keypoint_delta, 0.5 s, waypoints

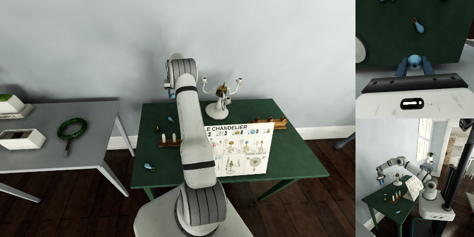R -32 653 807, 0 100 2, -100 0 -9, 37. Base. Head -28 48. Camera 1576, 0 74 67, 100 0 0

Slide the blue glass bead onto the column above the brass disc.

R679408496497500483509500516
